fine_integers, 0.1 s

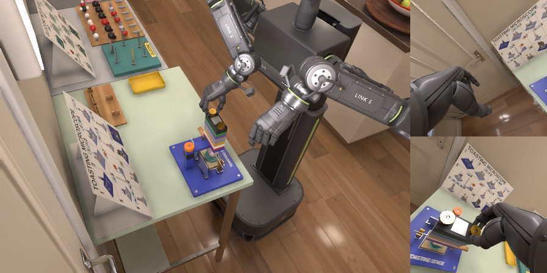R 407 8 248, -1 0 -100, 92 -40 -1, 20, tips 13 22 104, 20 55 105, 5 55 105, -8 36 47, -18 35 43. L 472 281 419, 0 0 -100, -100 4 0, 33, tips 13 -8 105, 12 -70 105, 5 -37 62, -9 -34 56, -18 -33 50. Base. Camera 926 606 1046, -41 -50 -76, -81 58 6
40743,816,24761,-26254,-17213,124,1990,1261,2230,10438,2025,5467,10543,495,5491,10527,-849,3578,4687,-1809,3468,4277,47154,28061,41941,21730,-22643,0,3292,1297,-791,10450,1237,-7017,10529,549,-3670,6208,-860,-3368,5574,-1820,-3250,4993,0,0,0

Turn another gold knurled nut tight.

40760,722,24798,-21841,-22535,116,2188,1268,2071,10437,2035,5614,10543,495,5535,10520,-859,3600,4655,-1763,3418,4361,47143,28055,41943,21736,-22647,-14,3265,1288,-832,10448,1238,-7031,10530,550,-3671,6217,-862,-3371,5587,-1738,-3234,4928,-14,5,1
